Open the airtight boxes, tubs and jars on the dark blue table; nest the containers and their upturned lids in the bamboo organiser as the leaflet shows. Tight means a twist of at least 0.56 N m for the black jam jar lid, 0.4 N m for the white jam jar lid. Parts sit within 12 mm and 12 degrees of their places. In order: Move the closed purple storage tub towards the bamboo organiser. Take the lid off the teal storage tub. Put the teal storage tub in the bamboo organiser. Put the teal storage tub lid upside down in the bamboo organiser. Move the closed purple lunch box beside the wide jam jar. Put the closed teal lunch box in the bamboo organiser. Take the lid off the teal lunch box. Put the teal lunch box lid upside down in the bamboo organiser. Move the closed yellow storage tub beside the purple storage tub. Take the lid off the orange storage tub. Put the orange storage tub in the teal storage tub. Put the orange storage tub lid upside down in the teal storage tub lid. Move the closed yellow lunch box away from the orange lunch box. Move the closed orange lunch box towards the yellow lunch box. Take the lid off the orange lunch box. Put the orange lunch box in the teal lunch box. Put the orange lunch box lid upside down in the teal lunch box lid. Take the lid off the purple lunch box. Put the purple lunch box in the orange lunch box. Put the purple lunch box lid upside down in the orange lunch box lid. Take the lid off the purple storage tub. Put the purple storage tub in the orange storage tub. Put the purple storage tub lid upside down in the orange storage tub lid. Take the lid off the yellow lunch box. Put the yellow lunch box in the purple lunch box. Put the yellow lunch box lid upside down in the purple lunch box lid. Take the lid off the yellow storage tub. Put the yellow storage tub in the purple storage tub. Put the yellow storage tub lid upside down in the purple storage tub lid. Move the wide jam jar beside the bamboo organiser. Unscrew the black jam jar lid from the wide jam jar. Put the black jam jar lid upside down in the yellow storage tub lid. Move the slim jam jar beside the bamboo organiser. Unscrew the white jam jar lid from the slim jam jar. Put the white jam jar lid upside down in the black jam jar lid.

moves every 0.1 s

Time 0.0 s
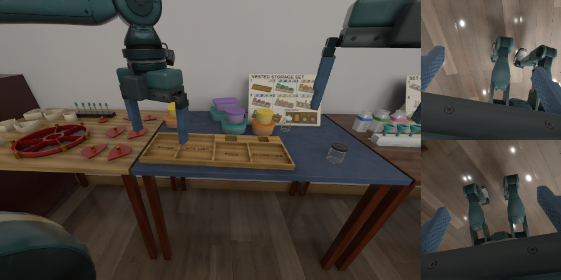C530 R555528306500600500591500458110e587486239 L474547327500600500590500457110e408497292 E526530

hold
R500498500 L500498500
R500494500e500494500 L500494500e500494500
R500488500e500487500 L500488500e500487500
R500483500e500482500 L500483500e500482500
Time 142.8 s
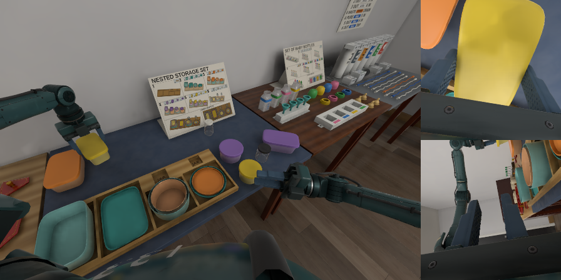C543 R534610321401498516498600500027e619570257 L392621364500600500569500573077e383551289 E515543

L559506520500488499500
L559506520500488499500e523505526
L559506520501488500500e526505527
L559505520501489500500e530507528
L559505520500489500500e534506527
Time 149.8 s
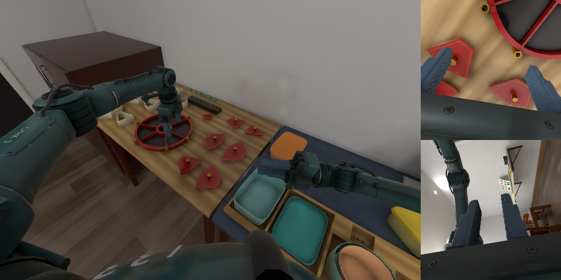C543 R534597321401498516498600501027e623563256 L464616388500600501525499597093e428555321 E515543

B499508563
B499508558
B500508553
B500507548
B500505543
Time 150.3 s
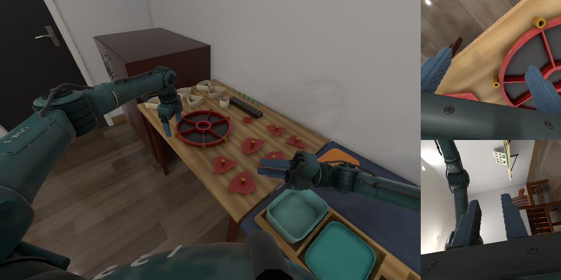C543 R534597321401498516498600500027e623563255 L464616388500600501525499597093e428555320 E515543

B500504536
B500504530
B500504524
B500503517
B500501510
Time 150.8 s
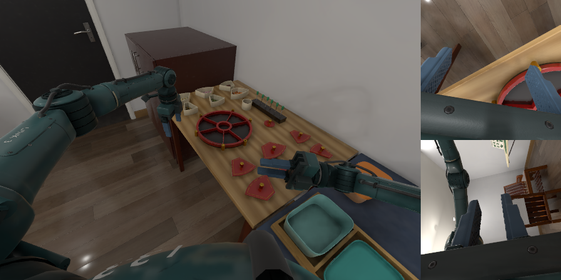C543 R534597321401498516498600500027e623563255 L464616388500600501525499597093e428555321 E515543

B500500504
hold
hold
hold
E498500
E483500
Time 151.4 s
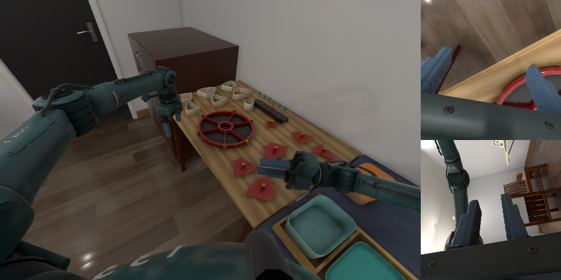C543 R534597321401498516498600500027e623563256 L464616388500600501525499597093e428555321 E515543

E454500
E420500
E391500
E375500
E374500
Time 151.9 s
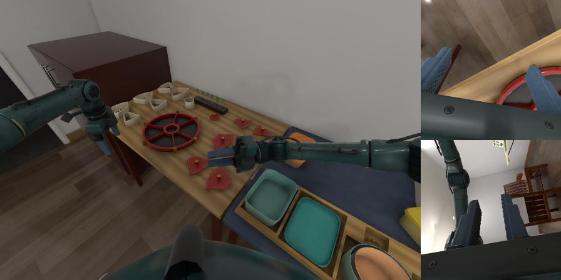C543 R492597326404498473498600500027e600563304 L400616357499600501483499598093e396555281 E490543

E388500
E416500
hold
hold
hold
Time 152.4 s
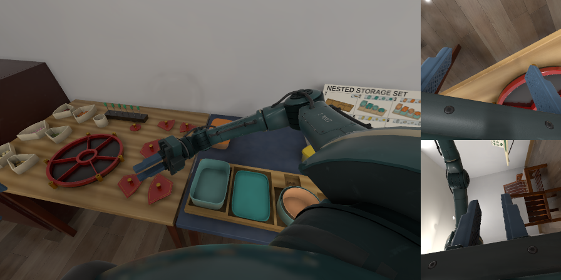C543 R451597313424498436498600499027e559563338 L355616303499600501443499582093e382555232 E465543

hold
hold
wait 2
R500501500 L500501500
R500506500e500506500 L500506500e500506500
R500514500e500514500 L500514500e500514500
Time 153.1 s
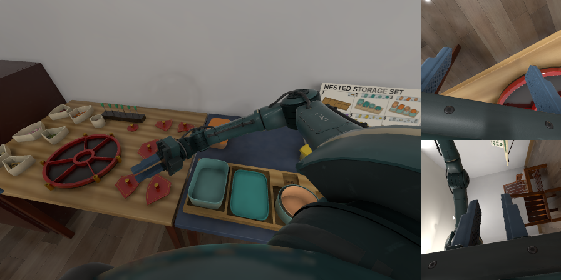C543 R451598313424498435498600499027e558562338 L354617302499600501443499582093e382554232 E465543

R500521500e500520500 L500521500e500520500
R500525500e499523500 L500525500e501523501
R500523500e499522500 L500524500e501522501
R500521500e499521500 L500521500e500520500
R500520500e500520500 L500519500e500520500
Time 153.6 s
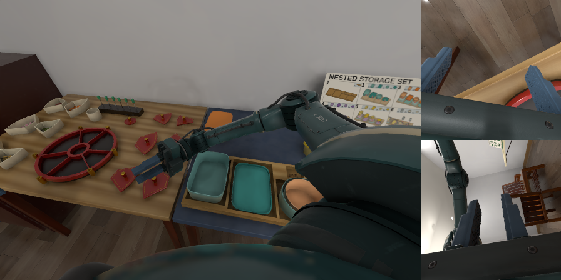C543 R451599313424498435498600499027e558563338 L354618302499600501443499582093e383554232 E465543

R500518500e500519500 L500518500e500519500
R500513500e502515501 L500513500e499516499
Re502508501
L500500500
hold
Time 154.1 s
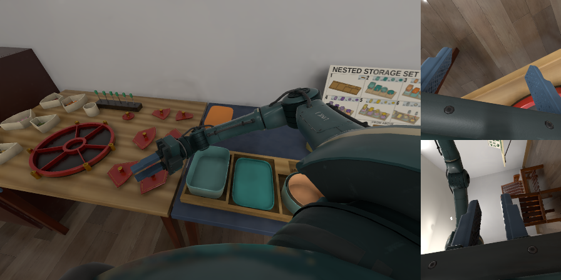C543 R451597313424498435498600499027e558563338 L354616302499600501443499582093e382554231 E465543

hold
hold
R505499506505502503496
R512498513511504507500
R522497523519506511500
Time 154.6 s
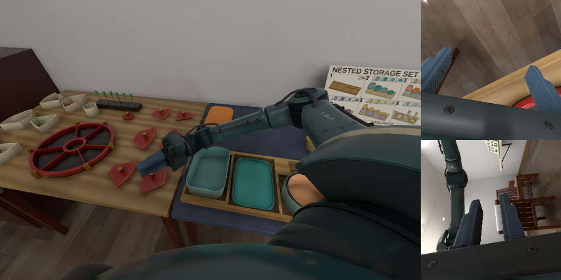C543 R454597317421500438491599511023e562562338 L355616302499600501443499582093e382555231 E465543

R530496532527508515500
R536495540534510517500
R540495544539511518500
R542495545541510517500
R542497545542509515500
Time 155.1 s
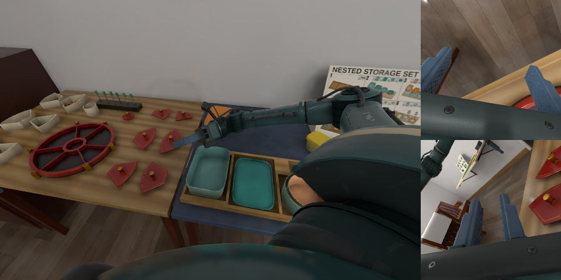C543 R476594340410509458472561574023e583558330 L354616302499600501443499582093e382555231 E465543

R542501546543508513500
R542505546543507511500
R542509545544507509500
R542512545544507506500
R542514545544506504500
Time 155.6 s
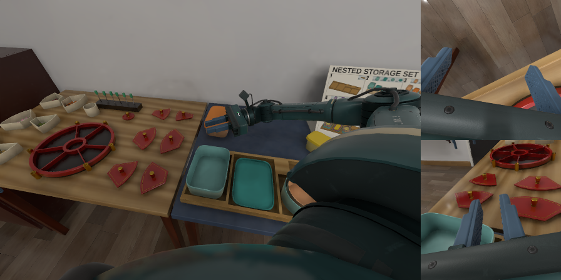C543 R499598366403518483480480596023e595555323 L354616302499600501443499582093e382555231 E465543

R542515545545505502500
R542516545545504500500
R542516545545503497500e498503501
R541518544544503495500e494506505
R540521543542503494500
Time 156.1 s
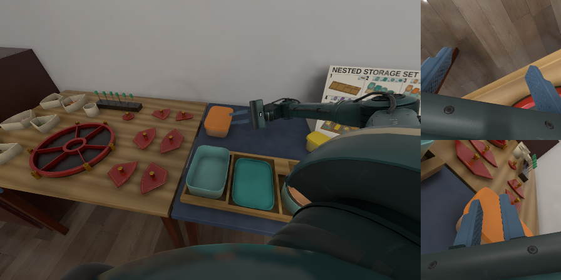C543 R522608391403524508483415549023e595557322 L354616302499600501443499582093e382554231 E465543

R534523539538502493500
R526522534532502493500
R514518526523501494500
R503513517515501496500
R496508510507501498500
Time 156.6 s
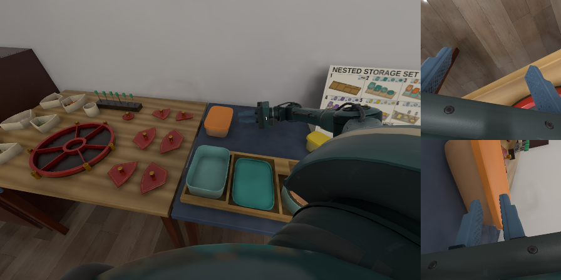C543 R532617405406526523475404507023e586567326 L355616302499600501443499582093e382555231 E465543

R494504504
R496501502
hold
hold
hold
R494501499
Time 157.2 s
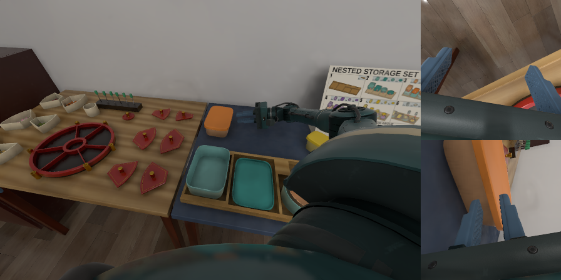C543 R531618406406527523474404507023e585568327 L354616302499600501443499582093e382555231 E465543

R487503500500499500500
R482505501
R481506503500499499500
R485504503
R491501502501500500477
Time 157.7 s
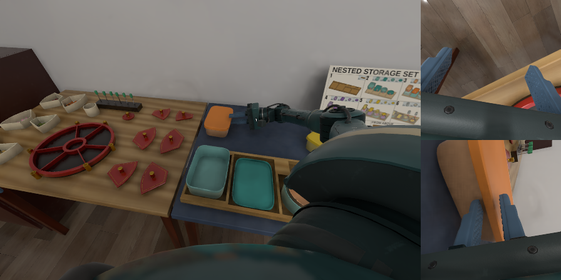C543 R522620407406527522473404506023e580570328 L355616302499600501443499582093e382555231 E465543

R496500501
hold
hold
hold
R501497500500500501500
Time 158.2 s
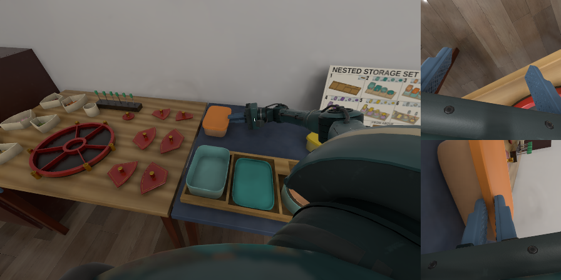C543 R521620407406527522474404506011e580570328 L355616302499600501443499582093e382555231 E465543

R502493500
R502486499500500502500
R502481499
R502482500501500502500
R501486500
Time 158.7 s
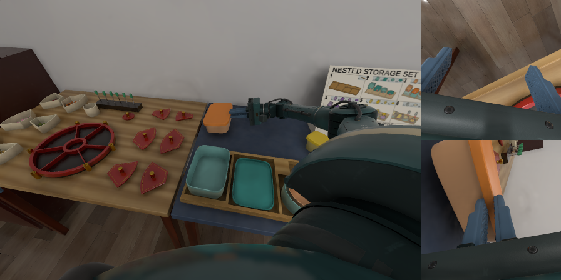C543 R522612407405524522477403505010e584566327 L354616302499600501443499582093e382555231 E465543

R500493500
hold
hold
R498495498
R496489495
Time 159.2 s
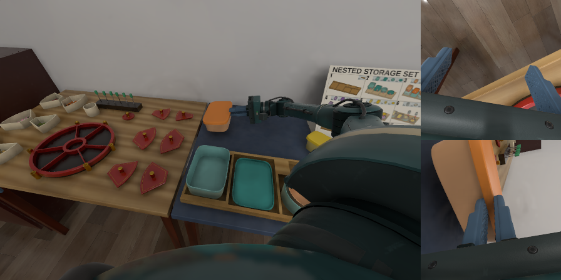C543 R521609406405523522477403505010e586565327 L355616302499600501443499582093e382555231 E465543

R492480490
R486473483
R480467475
R476463471
R477465471
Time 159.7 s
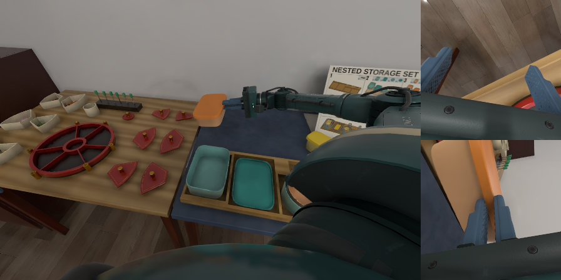C543 R512593394406524523477403505010e597555321 L354616302499600501443499582093e382555231 E465543

R479471474
R484479481
R490486488
R496493495
R499498499
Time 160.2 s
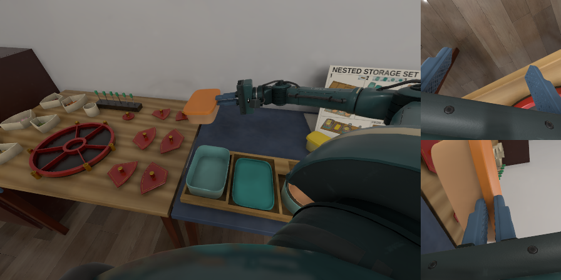C543 R506584387405524522477403505010e602550317 L355616302499600501443499582093e382555231 E465543

hold
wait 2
B500499496
B498494484
B496489469
B494484454
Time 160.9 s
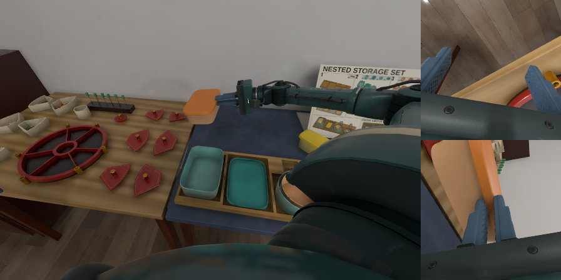C543 R506585387405524522477403505010e602550317 L355616302499600501443499582093e383555231 E465543

B492480442
B491477435
B491476433
B491477435
B492480441
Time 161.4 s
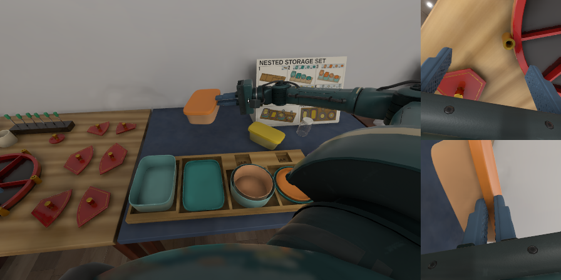C543 R506585387405524522477403505010e602550317 L355616302499600501443499582093e382555231 E465543

B493484452
B496489466
B498494482
B500497491
B504494485
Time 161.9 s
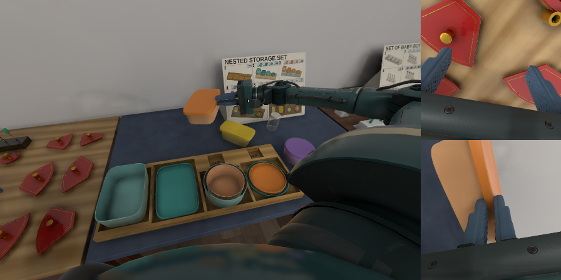C543 R506585387405524522477403505010e602550317 L354616302499600501443499582093e382555232 E465543

B508487470
B511479454
B513474442
B514471435
B515471433
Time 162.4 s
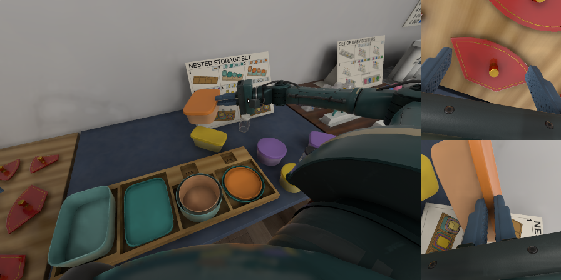C543 R506585387405524522477403505010e602550317 L355616302499600501443499582093e383555232 E465543

B515472436
B513475442
B510480453
B507486467
B504493484
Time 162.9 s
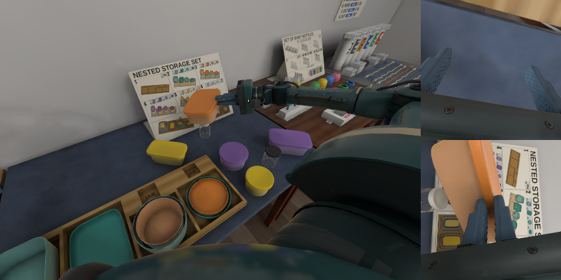C543 R506585387405523522477403505010e601550317 L354616302499600500443499582093e382554231 E465543

hold
hold
hold
hold
hold
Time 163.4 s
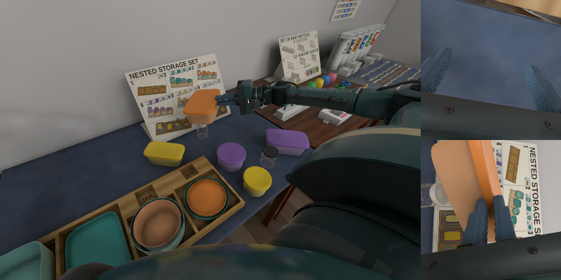C543 R506585387405524522477403505010e602550317 L354616302499600501443499582093e382554231 E465543

hold
hold
E510500
E535500
E567500
E596500
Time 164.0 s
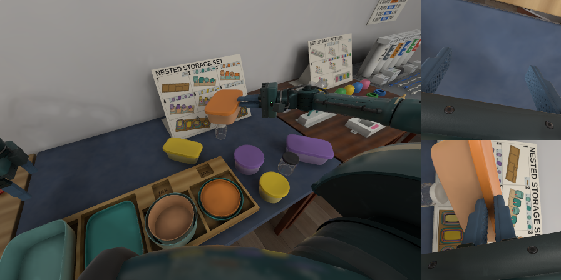C543 R534585383411524538478403509010e616550298 L370616327499600501458499591093e385555252 E475543

E610500
E606500
E582500
E549500
hold
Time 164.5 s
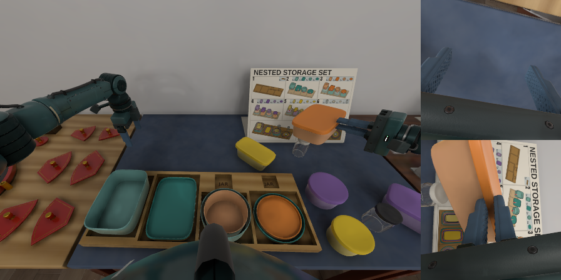C543 R600585353437524574484403518010e636550240 L428616375500600501503499600093e409555302 E502543

hold
hold
hold
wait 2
R496498500 L506498500500502500460
R491496501500499500500 L514497499500505500460
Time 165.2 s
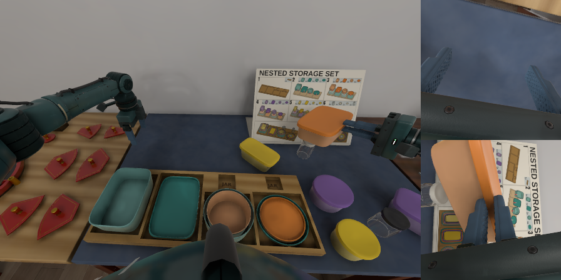C543 R602584351438524575485403518010e636550237 L432616376500600501506499600090e410554303 E503543

R479496502500497500500 L525494499500509500460
R466500503500496500500 L534492499500512500463
R453505504500495500500 L544490498500514500500
R444510505500493500500 L549489497500516500500
R440512505500493500500 L546490497500516500500
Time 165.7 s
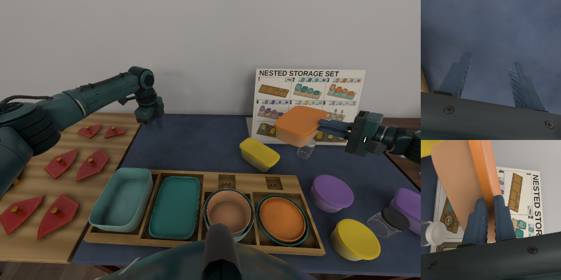C543 R581586353432524569483403517010e635553244 L452611375500600501529499596045e418553307 E503543

R439513505500493500500 L539492498499513500500e523493508
R439513505500493500500 L528494499499509500500
R439513505500493501500 L517495500500506500500
R439512505500493501500 L508498499
R439513505500493500500 L503499500500501500500
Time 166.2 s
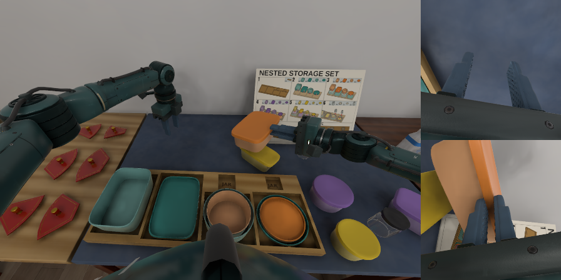C543 R547593356423524560481403515010e628562261 L465608374499600501544500590044e426551309 E503543

R440513505501493500500
R440513504500493500500
R440513505500493500500
R440514505500493500500
R443518504500494500500
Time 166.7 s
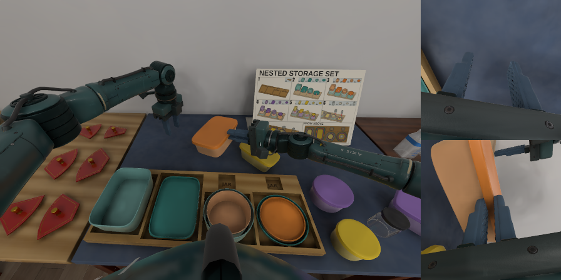C543 R513601358416524548479403512010e612569281 L466608374499600501544500590044e427551309 E503543

R448520504500494500500
R460521503500495501500
R472520502500497501500
R485516501
R494509501
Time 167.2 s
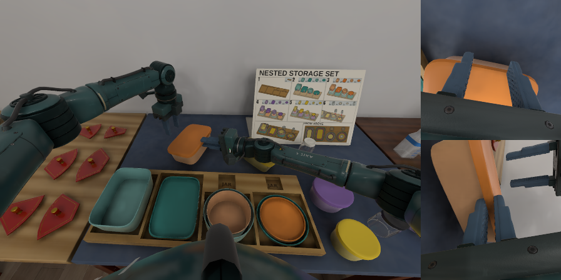C543 R493611360412523542479403510010e596579288 L466608374499600501544500590044e427551309 E503543

R499504500
R501501500
hold
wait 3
L499500500
hold
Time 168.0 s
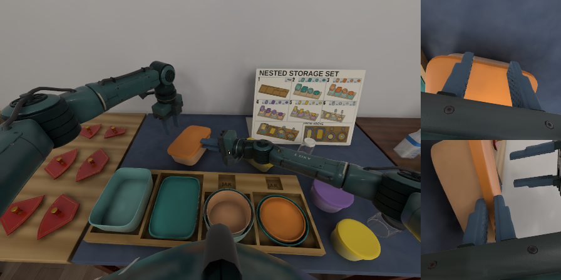C543 R493613360412523542479403511010e595580288 L466608374499600501544500590044e426551309 E503543

hold
hold
R499503500500499499500
R499506500500499498500
R500510499497500493500 L500503500
R502514498494500488500 L500506499
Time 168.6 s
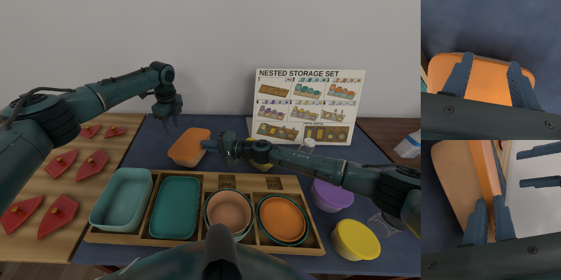C543 R492615360413528541475404512010e594577290 L465608374499600501544500590044e426552309 E503543

R504515498494500487500 L500505499
R504513499494500488516 L500504500
R502507500496500492500 L501506500
R502504500499501496500 L503511499
R501499502500507499500 L504514499
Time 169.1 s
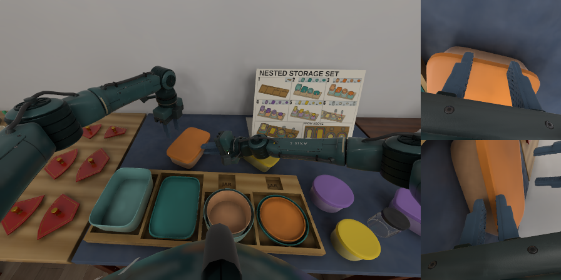C543 R494620359419544539460410519019e593563297 L466612374499600501544500590044e427553309 E503543

R503499502500513500500 L503512499
R503499502500515500500 L501507499
R504499502500515500500e495489505
R503499501500509500500e498495502
L500500500
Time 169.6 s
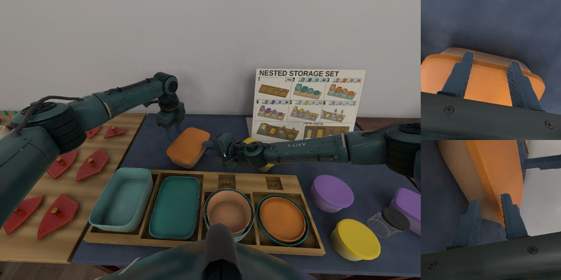C543 R495619360430545556465411528027e592557299 L467616374499600501544500590044e428555309 E503543

R500500500
R499500500500500500500
hold
R499500500 L499501500
R493501503499501500500 L494508503
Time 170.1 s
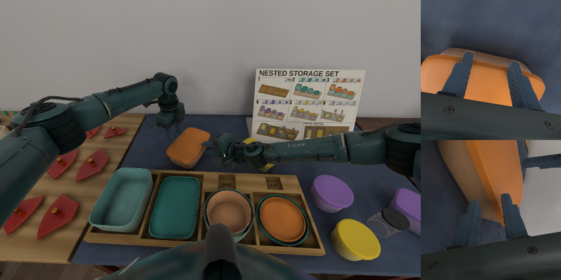C543 R495619360431545557465411528027e591557299 L466616374499600501544500590044e427555309 E503543

R487501506 L490515505
R488501505 L493514504
R493500503 L498510501
R498496502 L501505500
R499492500
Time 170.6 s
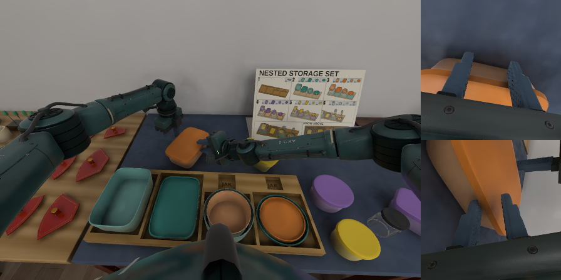C543 R490619362431545557466411529027e586556301 L464622375499600501544500590044e428558309 E503543

R498494500 L504500498
R497498502 L508500496
R494499503 L511500495
R490496503 L514500493500501499500
R488494504502500500500 L517500493
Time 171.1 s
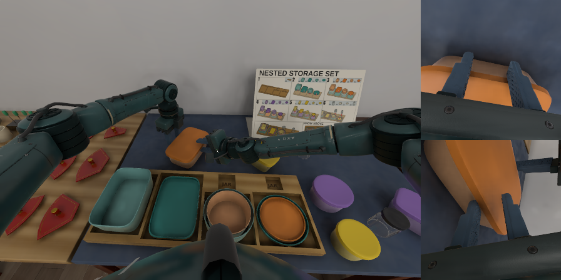C543 R490618362432547557464412530029e585554302 L465622374497600502544499590044e428558309 E503543

R486493505503500499500 L519501492
R485493505506500495500 L520501492
R484493504509500492500
R484493504511500490500
R485493503510499492500 L518502493
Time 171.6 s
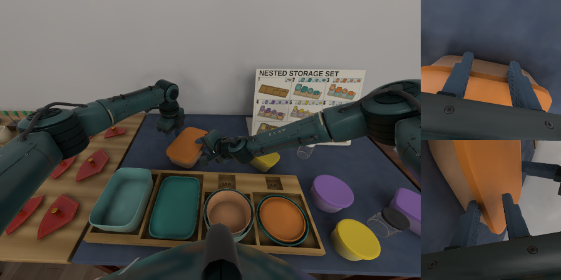C543 R490618362442553562448417522029e577543305 L466622374497600502543499590044e428558309 E503543

R489494502504496500500 L515502495
R493495500498493509500 L512502496
R495498499495490514500 L508501498
R496500498493487514500 L503501500
R496500499494486512500 L497501504
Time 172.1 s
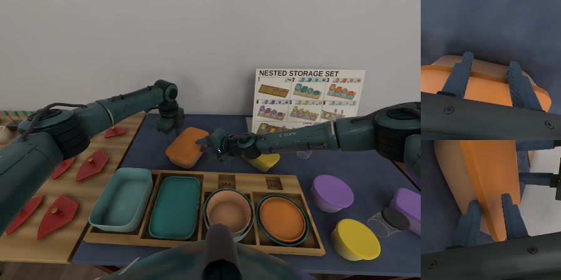C543 R489618361426548547456413521027e585551302 L466622374499600501545499589044e428559309 E503543

R496498499496487509500 L491501506
R498491500498493505500 L490500505
R497482502499498502500 L494500503
R494487503 L501500499
R494498502500500500473 L506500497e500496501
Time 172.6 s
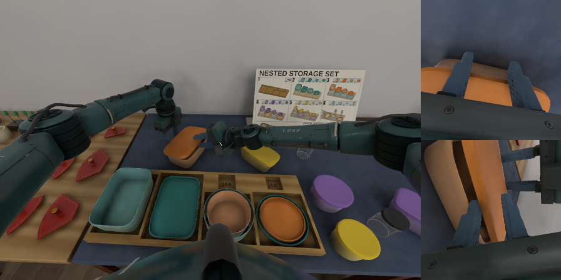C543 R487613362419545539460411520027e587556301 L464622375500600501545499589044e428559309 E503543

R497502502 L505500497
hold
L500500500
hold
hold
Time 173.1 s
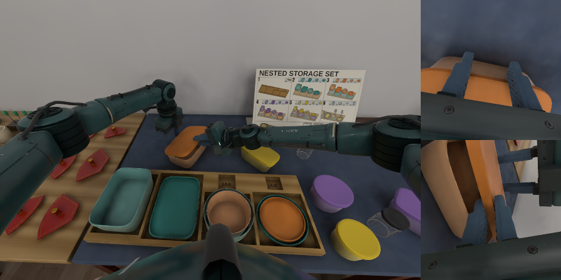C543 R486612362419544539461410520012e587556301 L464622375500600501545499589044e428558309 E503543

L499500500
R501500499500500500500 L496496502
R501496499501500502500 L493493504
R501491500502500504500 L494491503
R500486500503500506500 L497491502
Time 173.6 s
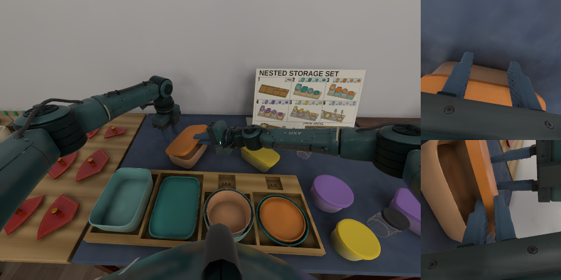C543 R487609362417538540466408517010e589559299 L462619376500600501545499589044e427556309 E503543

R499485500503499506500 L497487501
R501489500503500505500 L497483501
L497485501
R500499500 L499490501
hold
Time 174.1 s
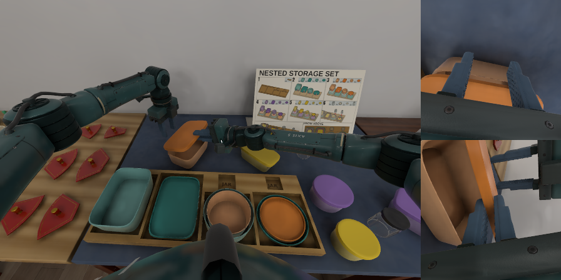C543 R487605362415532541471405514010e591564297 L461612376500600501545499589044e426553309 E503543

L500499500
hold
hold
R505496498500498501500 L502499499500504500500
R511493495500496502500 L504498498500510500519
R523489489501493504500 L509497496500519500500
